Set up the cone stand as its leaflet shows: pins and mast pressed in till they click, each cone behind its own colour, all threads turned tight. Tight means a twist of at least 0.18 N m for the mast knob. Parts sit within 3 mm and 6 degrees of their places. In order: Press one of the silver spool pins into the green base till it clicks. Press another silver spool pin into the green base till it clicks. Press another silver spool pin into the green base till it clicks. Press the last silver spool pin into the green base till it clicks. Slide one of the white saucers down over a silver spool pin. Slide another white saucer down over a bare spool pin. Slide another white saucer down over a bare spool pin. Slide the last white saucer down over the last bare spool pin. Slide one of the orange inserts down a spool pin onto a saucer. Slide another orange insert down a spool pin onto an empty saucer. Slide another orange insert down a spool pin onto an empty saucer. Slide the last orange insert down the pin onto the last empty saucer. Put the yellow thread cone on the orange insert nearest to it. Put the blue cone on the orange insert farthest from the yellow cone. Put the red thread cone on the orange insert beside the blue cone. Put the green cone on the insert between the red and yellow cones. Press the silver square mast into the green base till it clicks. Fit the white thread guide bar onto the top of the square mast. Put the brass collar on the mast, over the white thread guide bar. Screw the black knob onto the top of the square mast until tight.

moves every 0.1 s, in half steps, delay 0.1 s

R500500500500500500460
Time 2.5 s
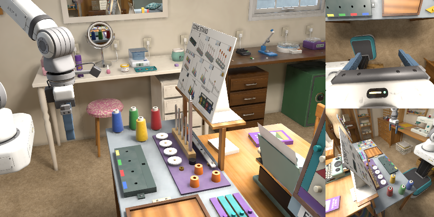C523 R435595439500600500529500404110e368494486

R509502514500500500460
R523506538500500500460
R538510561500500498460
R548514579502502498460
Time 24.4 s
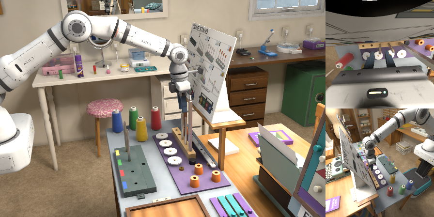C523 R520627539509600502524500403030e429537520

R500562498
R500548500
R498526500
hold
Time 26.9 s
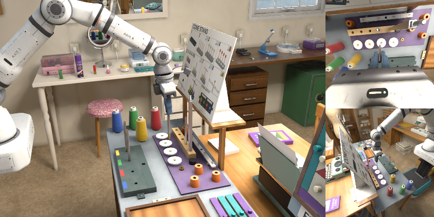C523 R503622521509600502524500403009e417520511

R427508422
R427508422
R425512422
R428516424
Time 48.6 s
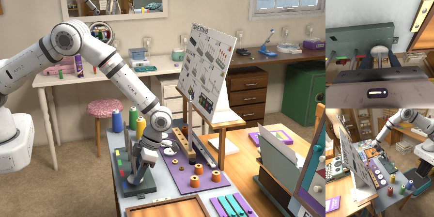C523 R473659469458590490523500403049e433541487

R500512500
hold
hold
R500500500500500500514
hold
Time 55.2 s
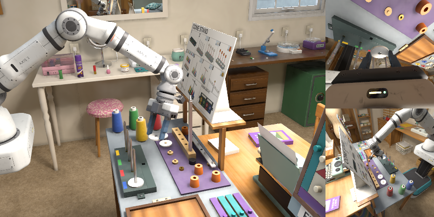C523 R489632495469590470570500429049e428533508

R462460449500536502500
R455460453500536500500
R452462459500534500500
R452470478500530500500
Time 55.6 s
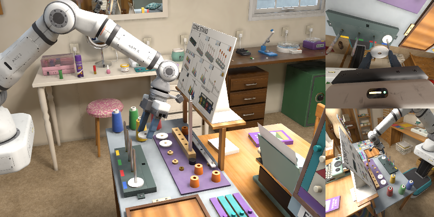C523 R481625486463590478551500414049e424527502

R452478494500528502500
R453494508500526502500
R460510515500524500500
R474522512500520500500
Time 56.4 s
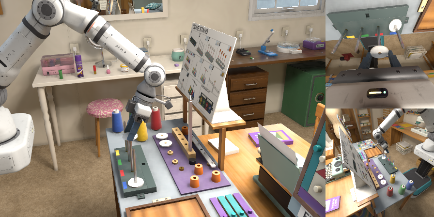C523 R469627487458590490524500403049e418521498

hold
hold
hold
R500510500
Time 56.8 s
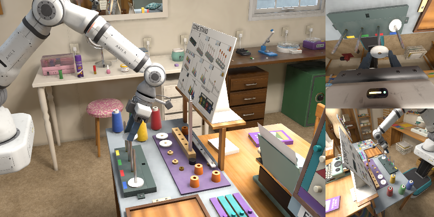C523 R469627487457590490524500403049e418521498

R500522500
R500530500
R498536500
R498556500
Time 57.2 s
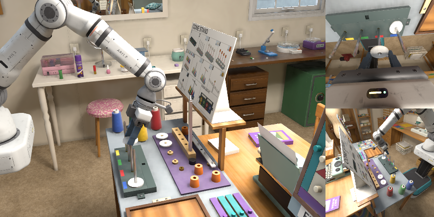C523 R469632487457590490524500403049e420523498

R498576500
R500588500
R500590500
R500578500
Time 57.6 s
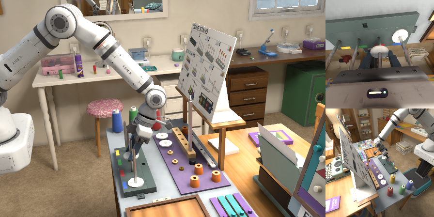C523 R468648487457590490523500403049e426530497

R500562500
R500542500
R500526500
R500514500
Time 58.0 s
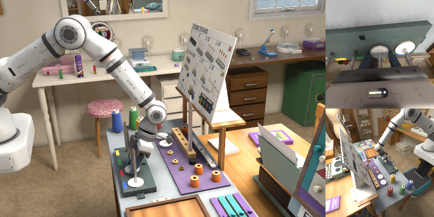C523 R468661487457590490524500403049e432539497

hold
hold
R500500500500500500514
hold
hold
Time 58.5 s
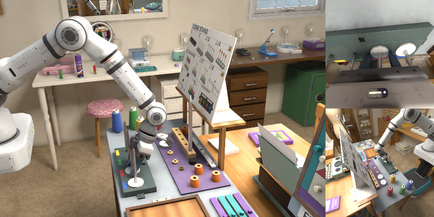C523 R468662487458590490524500403049e433540497

hold
R500498498
R500492498
R500482500500498500500
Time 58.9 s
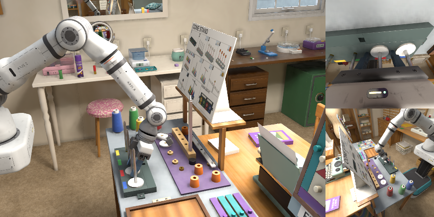C523 R469662487458590490524500403063e433540497

R509466502500488500500
R520456506500476500500
R534466517500470500500
R547482526500468500500
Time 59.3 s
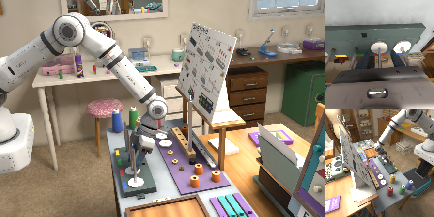C523 R471655487459590486532500405063e431536499

R550494542500466500500
R546498557500462500500
R539500567500460500500
R538498569500462500500
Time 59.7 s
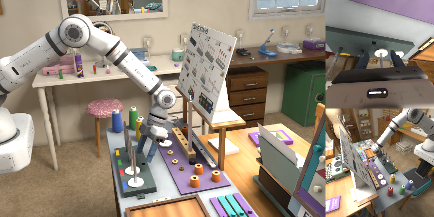C523 R482653498464590474559500419063e433541510

R534498570500462500500
R532500571500460500500
R532500571500460498500
R532500571500462498500
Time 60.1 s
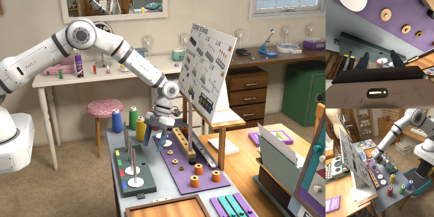C523 R489653511472590466578500437063e433543518

R532502571502462500500
R534506570502462500500
R531512567500462500500
R528518563500462500500
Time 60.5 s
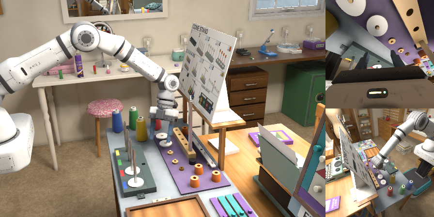C523 R496653526483590460593500462063e433548529

R521526547500470498500
R514528526500480498500
R504518509
hold
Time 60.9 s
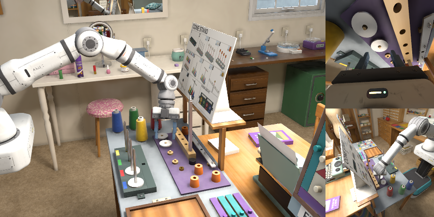C523 R501658537493590456599500484063e434554535

R500500500502500500500
R500500500
hold
R500502498
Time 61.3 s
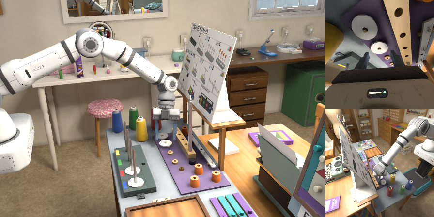C523 R501659537493590457599500485063e434554536

R500516498
R500530500
R500524500
hold
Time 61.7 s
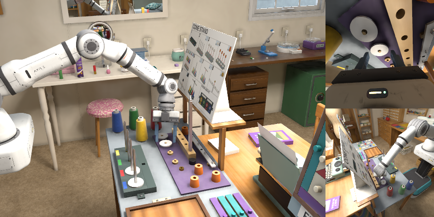C523 R501663537493590457599500485063e434557536

hold
hold
hold
R500498500500500500483
hold
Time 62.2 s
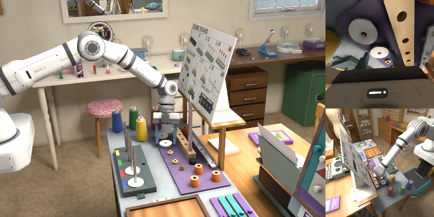C523 R501664537493590457599500485063e435557536

R500500500
hold
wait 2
R500496500
R500488500
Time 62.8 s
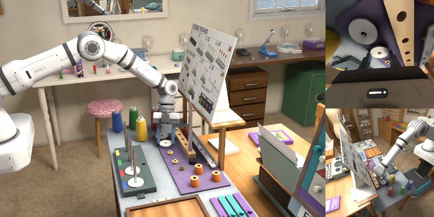C523 R501663537493590457599500485049e435557536

R500474500
R498456500
R496444493500508500500
R491440479500522500500
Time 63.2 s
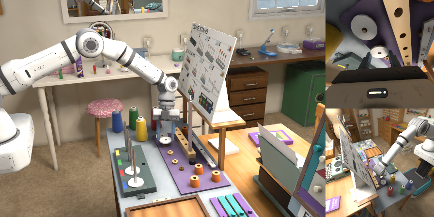C523 R501658537493590457599500485049e433554535

R486444464500534500500
R482450455500538500500
R478456448498538502500
R477460442498538502500
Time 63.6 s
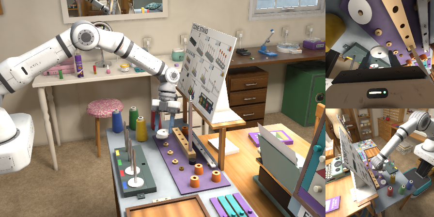C523 R499646530485590460593499464049e432546530

R473462443500538500500
R467462446500538500500
R462460451500538500500
R457462454500538500500
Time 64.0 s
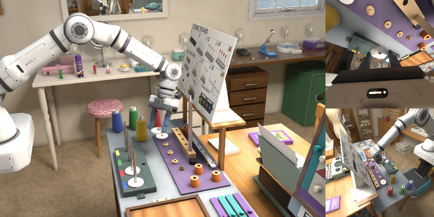C523 R492638518474590466579500439049e430539521

R448462460500538500500
R444460469500538502500
R441462474500538502500
R438466479500538500500
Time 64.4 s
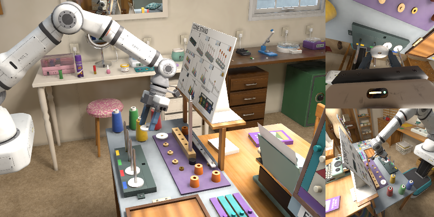C523 R482630510465590475558500419049e424528514

R437472483500536500500
R439480485500534502500
R454496488500528502500
R472514492500522500500
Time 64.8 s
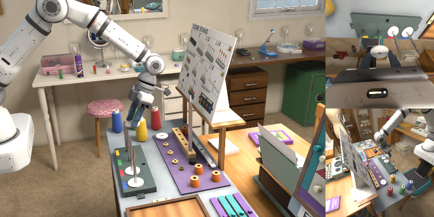C523 R468624506460590485534500406049e416519508

R487518497500514500500
R496510499
hold
hold
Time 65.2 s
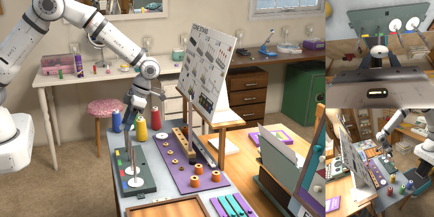C523 R464626505458590490523500403049e415518506

R500510500
R500522500
R500530500
R500538500
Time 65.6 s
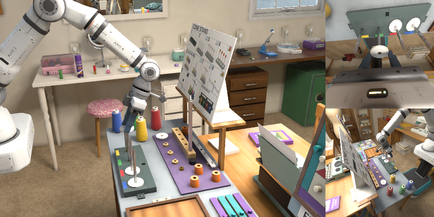C523 R464629505458590490523500403049e416519506

R500556500
R498578500
R500590500
R500590500
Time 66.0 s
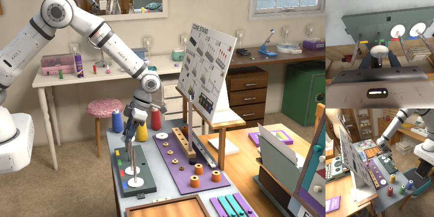C523 R464641505458590490523500403049e422525507

R500578500
R500562500
R500542500
R500526500
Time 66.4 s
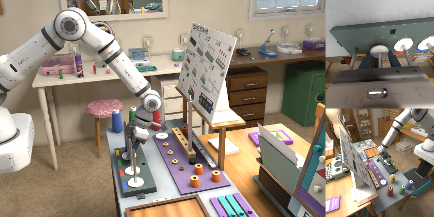C523 R464658505458590490524500403049e430535507

R498512500
R500504500
hold
hold
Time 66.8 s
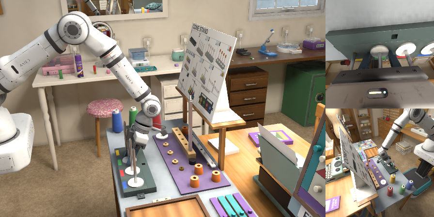C523 R464662505458590490524500403049e431537508

R500500500500500500514
hold
hold
hold
hold
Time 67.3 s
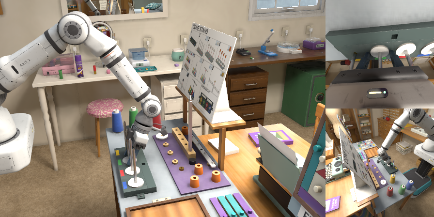C523 R464662505458590490523500403063e431537508

hold
R500496498
R500488498
R504474501500506500500
R513458505500518500500
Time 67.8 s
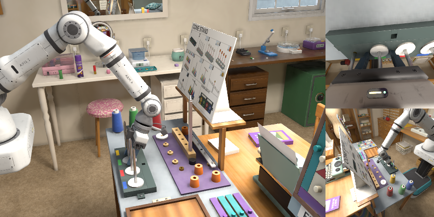C523 R464661505458590490524500403063e431536507

R527458510500528500500
R541474520500530500500
R549490534500532502500
R547498553500536502500
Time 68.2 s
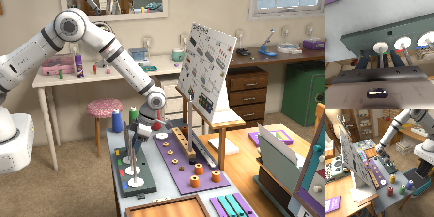C523 R470653507457590497506500400063e430535506

R543500566500538500500
R538498571500540500500
R534498572502540500500
R533500573502540500500
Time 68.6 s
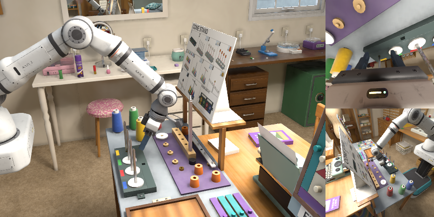C523 R480653520457590509478500402063e434541509

R533500573500538500500
R533500575500538500500
R533500575502540498500
R533502573502540498500
